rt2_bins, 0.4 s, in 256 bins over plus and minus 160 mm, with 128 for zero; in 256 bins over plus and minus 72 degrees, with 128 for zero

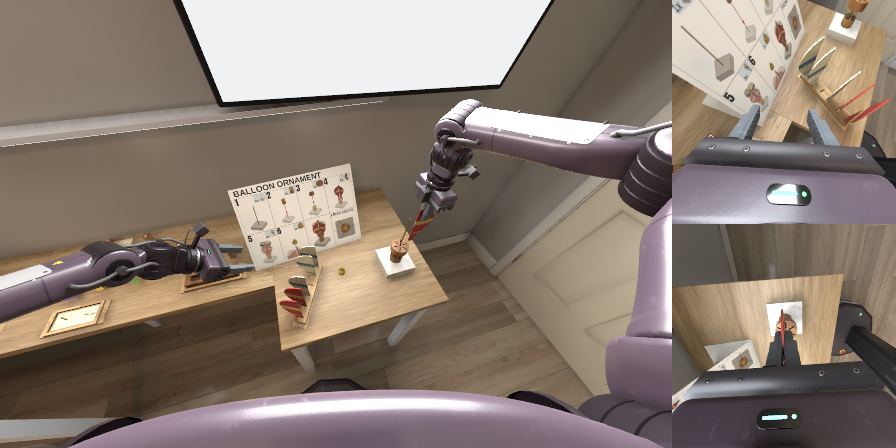R 569 -289 244, -1 1 -100, -97 -24 1, 2. L 491 247 177, 41 -59 -69, -82 -57 0, 68. Base. Camera 134 -4 738, 64 -3 -76, -5 -100 0

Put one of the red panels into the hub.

0 126 137 123 128 128 128 255 128 129 128 128 128 128 97 128 128 128
